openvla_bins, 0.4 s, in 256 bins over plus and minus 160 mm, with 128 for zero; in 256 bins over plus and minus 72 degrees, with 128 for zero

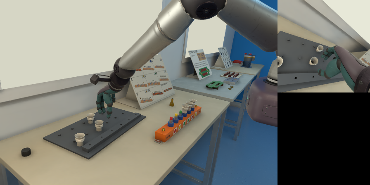R -140 83 833, -6 95 29, -60 -27 75, 42, tips 15 18 124, 24 75 126, 6 75 125, -10 40 66, -22 39 60. Base. Camera 418, 6 -95 -29

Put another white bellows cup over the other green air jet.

119 135 127 128 128 128 112 128 128 128 128 128 128 128 128 128 128 128 128 128 128 128 128 128 128
